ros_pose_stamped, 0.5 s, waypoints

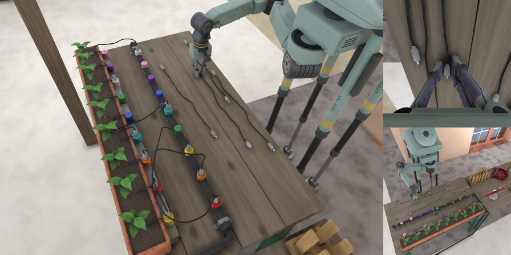R 486 -320 19, 0 -4 -100, 100 -3 0, 20. Base. Camera 932 579 841, -26 -57 -78, -91 41 0
pose: {position: {x: 0.4857, y: -0.3196, z: 0.0190}, orientation: {x: 0.717, y: 0.697, z: -0.015, w: 0.015}}
gripper: {position: 0.0203}
base: {forward: 0.0000, left: 0.0000, turn_left: 0.000}

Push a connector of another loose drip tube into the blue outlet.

pose: {position: {x: 0.4857, y: -0.3196, z: 0.0180}, orientation: {x: 0.717, y: 0.697, z: -0.016, w: 0.015}}
gripper: {position: 0.0003}
base: {forward: 0.0001, left: 0.0002, turn_left: 0.000}
